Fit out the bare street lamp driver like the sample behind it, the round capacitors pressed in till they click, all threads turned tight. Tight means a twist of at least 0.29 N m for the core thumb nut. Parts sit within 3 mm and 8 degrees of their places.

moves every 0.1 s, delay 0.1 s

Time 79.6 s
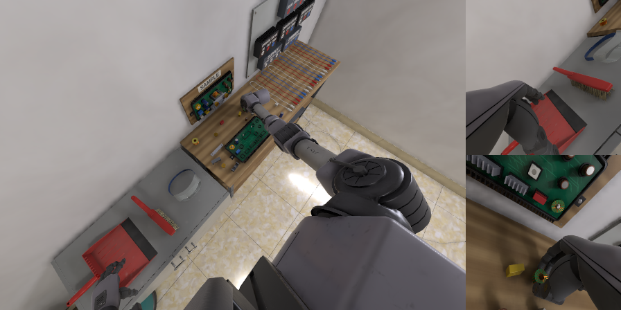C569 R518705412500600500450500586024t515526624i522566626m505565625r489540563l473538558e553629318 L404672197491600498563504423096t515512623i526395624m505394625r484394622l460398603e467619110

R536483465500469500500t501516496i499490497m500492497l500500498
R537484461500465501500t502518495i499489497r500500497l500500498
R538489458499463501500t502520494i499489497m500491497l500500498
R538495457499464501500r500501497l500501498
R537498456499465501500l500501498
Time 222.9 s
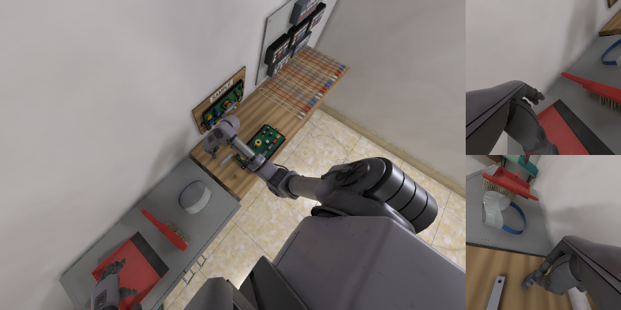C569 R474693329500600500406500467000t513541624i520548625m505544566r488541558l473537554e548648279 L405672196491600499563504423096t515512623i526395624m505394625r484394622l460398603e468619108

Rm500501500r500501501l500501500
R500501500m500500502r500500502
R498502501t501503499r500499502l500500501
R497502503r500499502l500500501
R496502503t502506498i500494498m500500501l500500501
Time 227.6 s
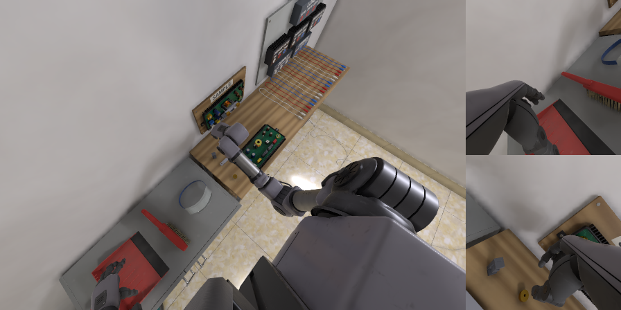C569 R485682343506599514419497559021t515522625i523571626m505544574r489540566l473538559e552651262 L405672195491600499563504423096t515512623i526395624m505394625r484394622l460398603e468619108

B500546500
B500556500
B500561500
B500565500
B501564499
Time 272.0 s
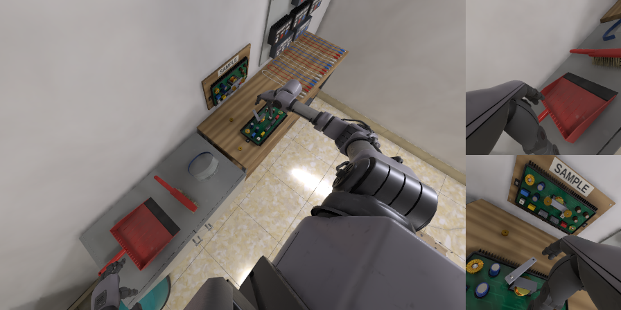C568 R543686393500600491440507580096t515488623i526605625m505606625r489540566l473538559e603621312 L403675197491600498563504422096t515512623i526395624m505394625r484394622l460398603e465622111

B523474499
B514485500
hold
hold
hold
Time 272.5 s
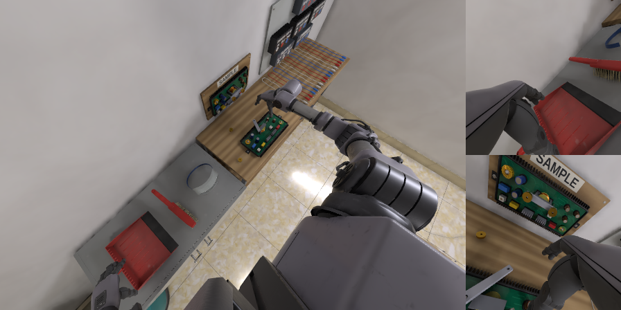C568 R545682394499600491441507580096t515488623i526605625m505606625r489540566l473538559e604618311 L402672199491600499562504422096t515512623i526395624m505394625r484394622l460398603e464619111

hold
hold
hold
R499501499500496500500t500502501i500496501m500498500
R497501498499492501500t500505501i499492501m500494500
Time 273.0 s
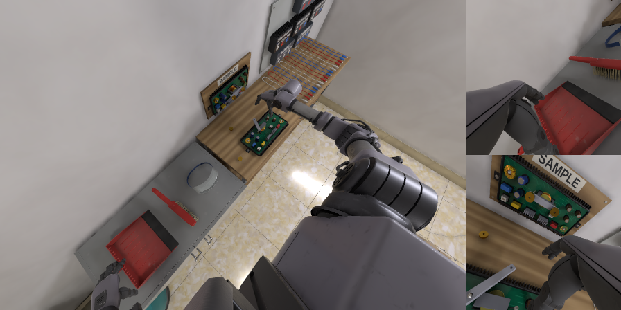C569 R544686390500600491440507580096t515488623i526605625m505606625r489540566l473538559e604622308 L405676194491600498563504423096t515512623i526395624m505394625r484394622l460398603e468622106

R496501496499489501500t500509501i499490501m500491500
R496501495499487501500t500511501i499490500m500489500
R495501495498486500500t500512501i499490500m500489500
R495501495498485500500i499490500m500489500
R495502495498485501500t500504499i499490500m500489500
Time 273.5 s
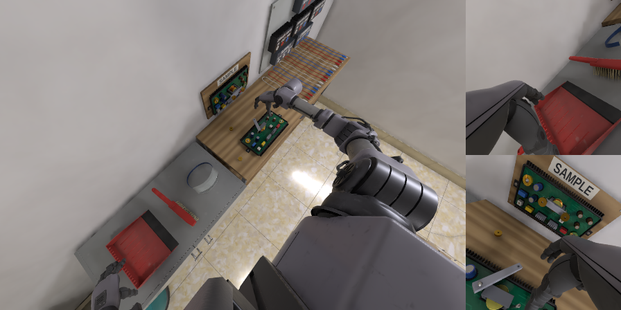C569 R542687388501599490425507566078t515499625i525591626m505594625r489540566l473538559e603621310 L405676194491600498563504423096t515512623i526395624m505394625r484394622l460398603e468622106

R496502495498485501500t500501498i499490500m500489500
R495502495498485500500t500504499i499490500m500489500
R494502495498485500500t500508500i499489500m500489500
R495502494498485500500t500510500i499494500m500488500
R495502494498485500500t500511500i499494500m500495500
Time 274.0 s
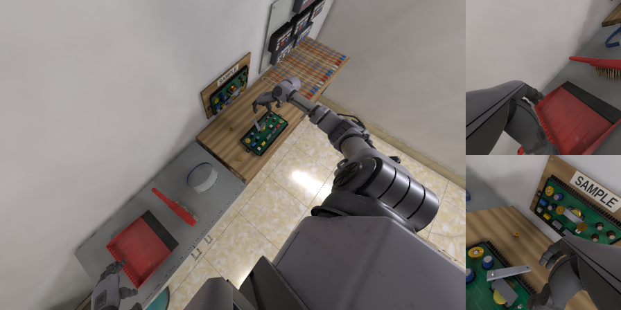C569 R540688385503599487410509543054t515508625i523575626m505577625r489540566l473538559e598622313 L405676194491600498563504423096t515512623i526395624m505394625r484394622l460398603e468622106

R495502495498485500500t500511500i500496500m500495500
R495502495498486500500t500511500
R495501495498486500500t500502499i500497499m500496499
R495502494499485500500t500506499i500495499m500495499r500500498l500500498
R495502495499485500500t500502500i500500499m500499500r500500501l500499500
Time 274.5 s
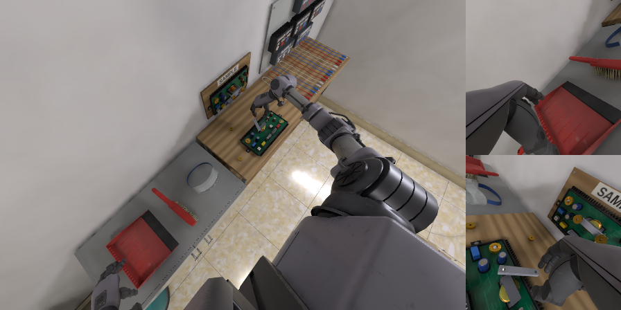C569 R537689382507599485402509516031t515523625i522568626m505568625r489540566l473538559e590624316 L405676194491600498563504423096t515512623i526395624m505394625r484394622l460398603e468622106

R495502494498485499500t500502500i500500499r500500501
R495501495498485499500t500506499i500499500m500499500r500500499l500500499
R495502495498485499500t500501500i500501501m500502500r500500499l500500501
R495502495498486499500r500499500
R494502494498485499500r500500501l500500501
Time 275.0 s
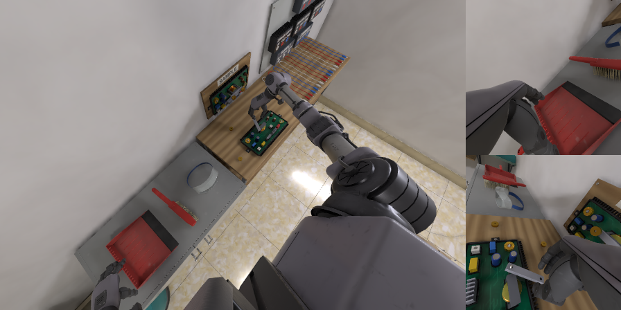C569 R535690379512598485401510489024t515527624i522566625m505566625r489540565l473537558e580626318 L405676194491600498563504423096t515512623i526395624m505394625r484394622l460398603e468622106

R495502494499485499500i500501500
R495503494499486499500
R498505495499490499500
R499506496499494499500
R500505497
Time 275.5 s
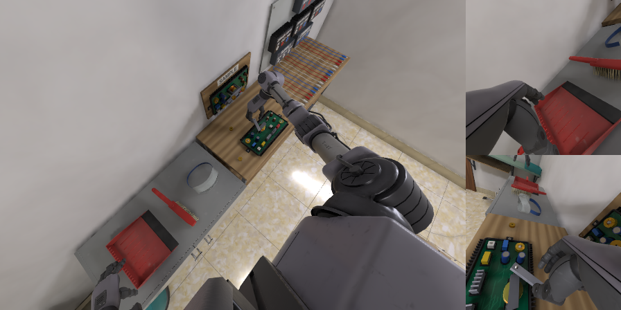C569 R533691376516598486407511465028t515526624i522568625m505569625r489540566l473537559e570626320 L405676194491600498563504423096t515512623i526395624m505394625r484394622l460398603e468622106

hold
hold
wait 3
R501500500
hold
hold
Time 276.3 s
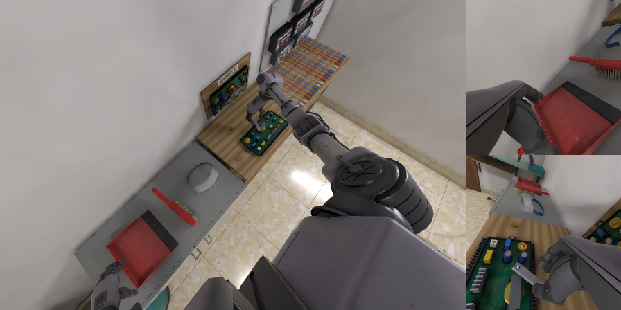C569 R533693376517597486408511463028t515526624i522568625m505569625r489540566l473537559e569627320 L405676194491600499563504423096t515512623i526395624m505394625r484394622l460398603e468622106

hold
R502509497t500503500i500496500m500497500
R504517494499500500500t500505500i500495500m500495500
R504518493i500495500
R502511496t500504500i499495500m500495500
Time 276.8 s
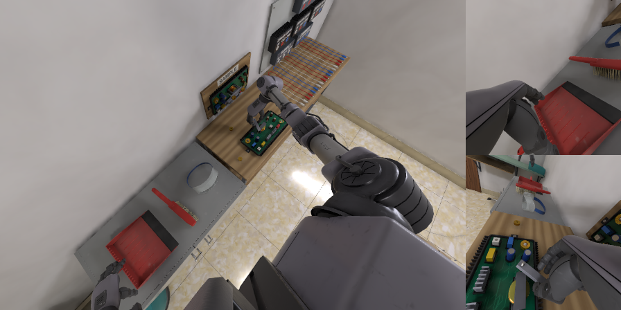C569 R534697374517597485408511463021t515529624i522564625m505565625r489540566l473537559e569627319 L405676193491600498563504423096t515512623i526395624m505394625r484394622l460398603e468622106

R501506498t500503500i500495500m500495500
Rt500503500i499495500m500495500
Rt500499500i500498500m500495500
Ri500500499m500495500
Rt500501500i500497499m500499500
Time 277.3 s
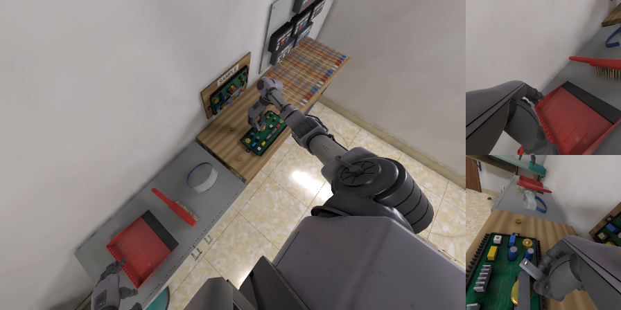C569 R534699373517597485408511463014t515530625i522560626m505559625r489540566l473537559e568628318 L405676194491600499563504423096t515512623i526395624m505394625r484394622l460398603e468622106

Rt501512497i499493498m500497498r500500499l500500499
Rt502522493i499489497m500494496r500500497l500500497
R500500500501500501500t503527489i499486495m500490494
R501498500503500504500t503525490r500500497
R502497500505500508500i499485495m500489495r500500497l500500498
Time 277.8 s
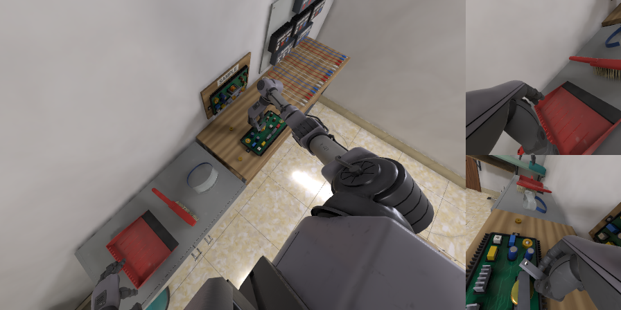C569 R534699373516598486407510463010t515533624i521559625m505558625r489540563l473537557e569628318 L405676194491600499563504423096t515512623i526395624m505394625r484394622l460398603e468622106

R502496500507500511500t503524491l500500498
R502496499507500512500i499485494r500500497l500500498
R502496499506500510500r500501497l500500498
R501496499505500508500
Rr500501497l500501498
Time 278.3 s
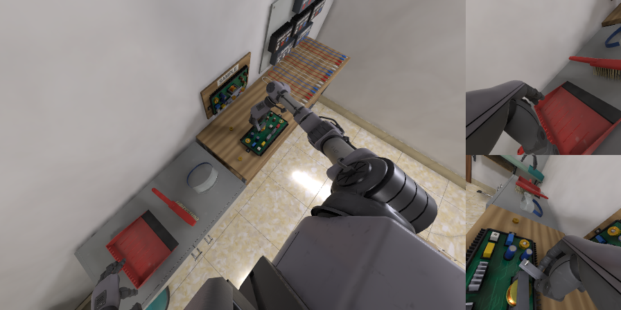C569 R534698373499600497407498464010t515533624i521559626m505558625r488541559l473537554e583628315 L405676194491600499563504423096t515512623i526395624m505394625r484394622l460398603e468622106

hold
hold
R500498500501500501500r500501499l500501499
R501496500502500502500
R502495500503502503500
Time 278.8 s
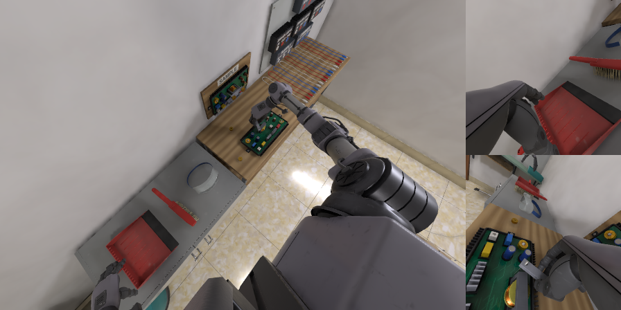C569 R534697373496600500407496464010t515533624i521559625m505558625r488542556l473539552e587627314 L405676194491600499563504423096t515512623i526395624m505394625r484394622l460398603e468622106

R503494500503504503500
R503494500504507503500r500501500l500501499
R504494500504511503500
R505496500504515503500
R506498500504517502500
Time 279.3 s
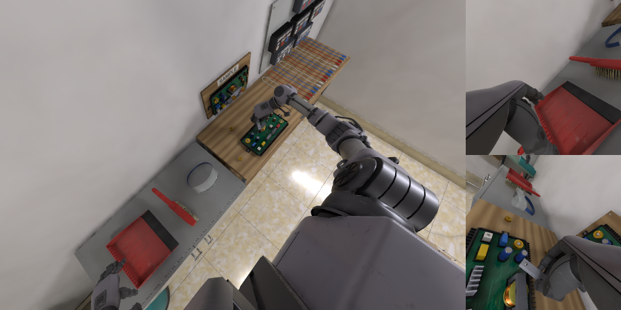C569 R536694373491599507403493476010t515533624i521559625m505558625r488543556l472540551e597623312 L405676194491600499563504423096t515512623i526395624m505394625r484394622l460398603e468622106

R506499499503519501500
R506499499502519501500
R506500499501518501500
R505500499500518500500
R505500499500517500500
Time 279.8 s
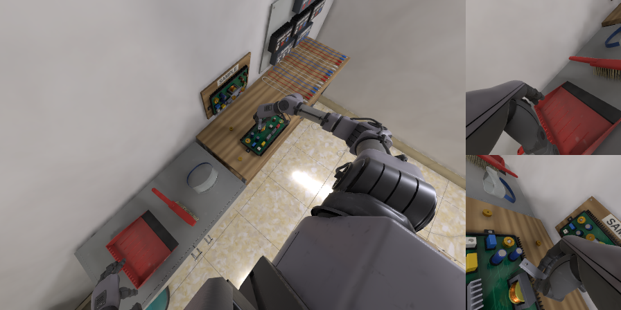C569 R539693373493599513401492508010t515533624i521559625m505558625r488543556l472540551e610617307 L405676194491600499563504423096t515512623i526395624m505394625r484394622l460398603e468622106

R505500499500517500500
R505500498500517500500
R504500498500517500500
R504500498500517500500
R504500497500517500500
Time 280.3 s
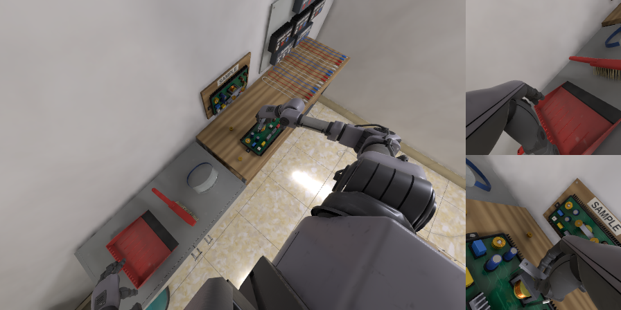C569 R542693373497599514407493535010t515533624i521559625m505558625r488543556l472540551e615617302 L405676194491600499563504423096t515512623i526395624m505394625r484394622l460398603e468622106

R504501497500515501500
R503501498500512501500
R502501499499509501500
R502500500498505502500
hold
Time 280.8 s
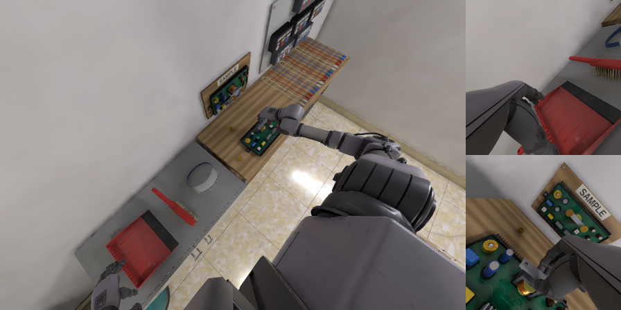C569 R543694371499599513419492558010t515533624i521559625m505558625r488543556l472540551e617620296 L405676194491600498563504423096t515512623i526395624m505394625r484394622l460398603e468622107

R501500501
hold
hold
R500500500500501501500
R500501500500501503500
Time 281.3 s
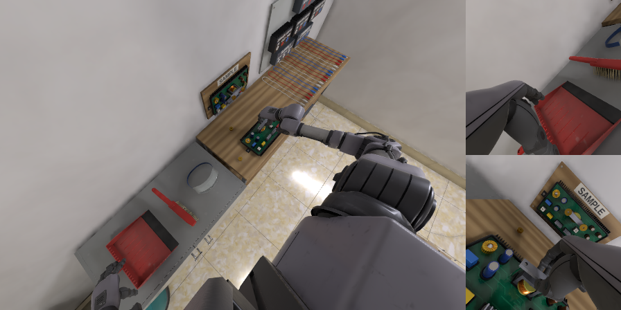C569 R543694371498599512419491558010t515533624i521559625m505558625r488543556l472540551e617620297 L405676194491600499563504423096t515512623i526395624m505394625r484394622l460398603e468622106

R501501500499500503500
R501501500499499502500
R500500501499500502500
R500501500498501501500
R500500500498500501500
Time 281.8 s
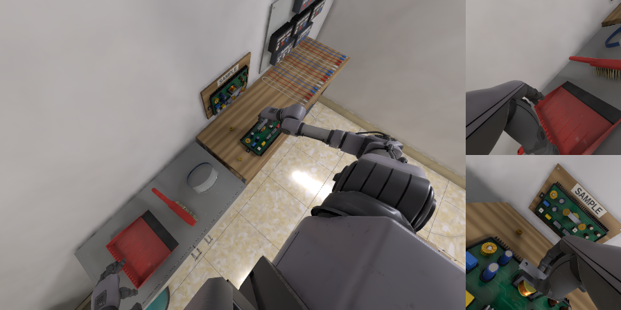C569 R543694371494599511420489559010t515533624i521559625m505558625r488543556l472540551e617619297 L405676194491600499563504423096t515512623i526395624m505394625r484394622l460398603e468622106

R500500501499499501500
R501500501499500501500
R501501500498501501500
R500501500498500502500
R500501500498500502500
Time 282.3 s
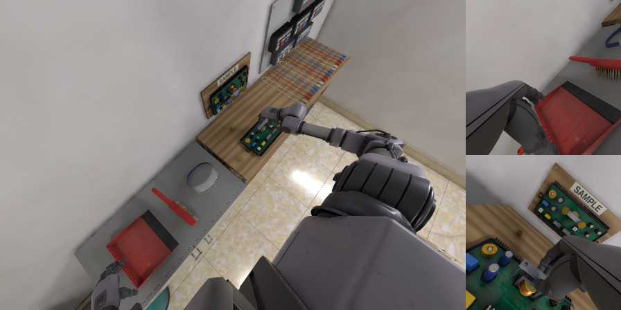C569 R544695371492599508420489560010t515533624i521559625m505558625r488543556l472540551e618618298 L405676194491600498563504423096t515512623i526395624m505394625r484394622l460398603e468622106

Rt504524491i499484494m500490495
hold
hold
R500502501
R500503501
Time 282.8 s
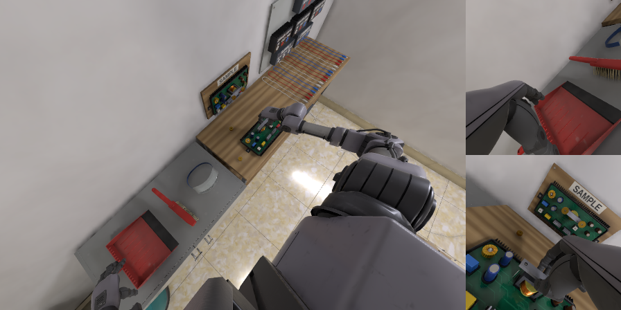C569 R544695371491599506421489560010t515533624i521558626m505558625r488543556l472540551e618618298 L405676194491600499563504423096t515512623i526395624m505394625r484394622l460398603e468622106

R500504500
R500504500
R500504500
R500503500
R500503500
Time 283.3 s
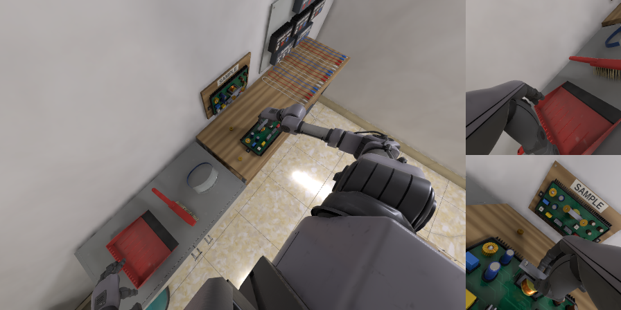C569 R544697372491599506421489560010t515533624i521558626m505558625r488543556l472540551e616620297 L405676194491600498563504423096t515512623i526395624m505394625r484394622l460398603e468622106

R500503500
R500503500
hold
hold
Rt503518494i499488496m500493498
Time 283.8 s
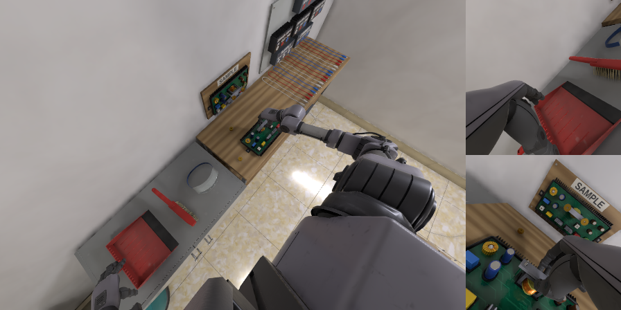C569 R544698372491599506421489560010t515533624i521558626m505557624r488543556l472540551e616621297 L405676194491600499563504423096t515512623i526395624m505394625r484394622l460398603e468622106

R500499500t501506498i500496498m500498499
Rt500499500i500501500m500501500
R500499500
R500499500i500501500m500501500
R500497500t500500499i500501500
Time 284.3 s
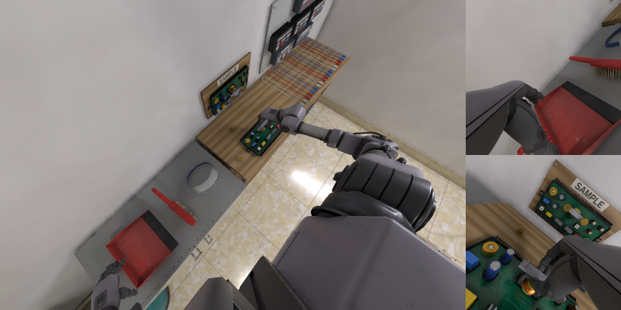C569 R544697372491599506421489560014t515530624i522560626m505559625r488543556l472540551e616621297 L405676194491600499563504423096t515512623i526395624m505394625r484394622l460398603e468622106

R499490500500499500500t500498500i500503500m500503500
R496483500499496500500t500494500i501508500m500507500r500499503l500499502
R483477502499491499500t500490500i501510500m500510500r500499505l501498505
R467477504499485498500i501510499m500511500r500499505l501498507
R450485504499482497500t500496500r500499505
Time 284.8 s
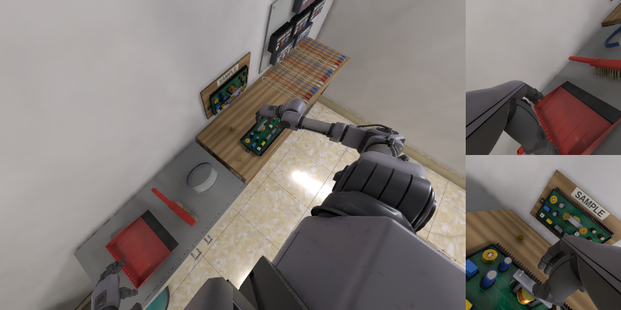C569 R539690372491600505415490552030t515523624i522569626m505567625r488542560l473538554e617616301 L405676194491600499563504423096t515512623i526395624m505394625r484394622l460398603e467622106

R442496504498481496500i500503500r500499504l500500504
R438504503498480496500r500498504l500500502
R438511504499479497500r500499503
R445524504500479497500
R453535503500481496500
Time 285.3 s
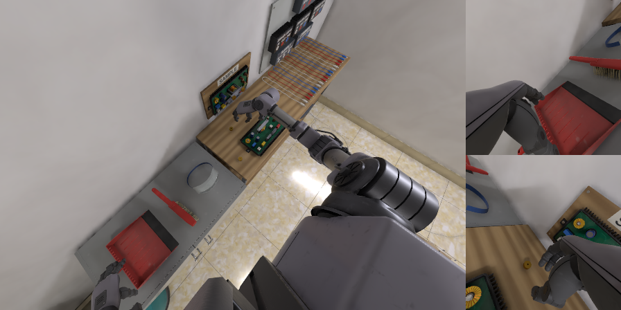C569 R509691374496600500402496519037t515521624i523573625m505573625r489540565l473538559e586636305 L405676194491600498563504423096t515512623i526395624m505394625r484394622l460398603e468623107

R467532501500486497500
R481523499501492498500
R494513499501496499500
hold
hold
